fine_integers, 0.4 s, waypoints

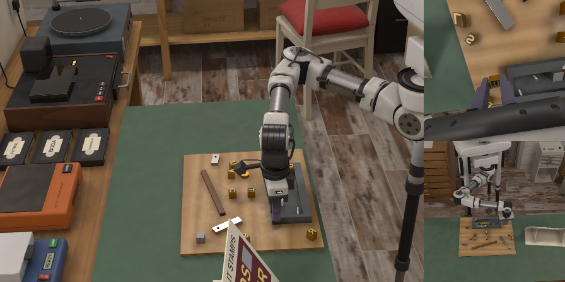R 640 37 75, -1 0 -100, -19 -98 0, 20. Base. Camera 1080 1266 1150, -19 -81 -55, -96 26 -5
64042,3701,7516,-31265,2974,110,2020,0,0,0

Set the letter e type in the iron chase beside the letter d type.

58978,-4833,8608,-30540,-7335,113,20,-5,12,0
